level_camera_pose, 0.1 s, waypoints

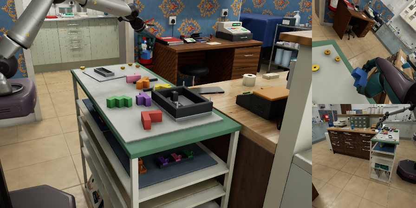R -53 302 1404, 1 100 1, 63 -1 77, 42, tips 15 18 124, 23 75 125, 6 75 125, -10 43 56, -22 41 51. Base. Camera 1294, 1 40 92, 100 -2 0
R487575601501600501563499577042t500500500i500500500m500500500r500500500l500500500 B500500500

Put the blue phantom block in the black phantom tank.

R487576600500600501563499577027t502523495i499489498m500489497l501499501 B509480500
